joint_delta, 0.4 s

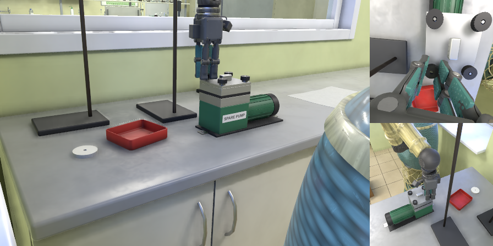R joints 158 15 11 96 -21 -66 118, 734 -261 168, 0 -1 -100, -97 24 0, 21. Torso joints 446. Camera 33 302 320, 77 -54 -32, -57 -82 2

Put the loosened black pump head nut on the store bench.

R466608621501363450069479
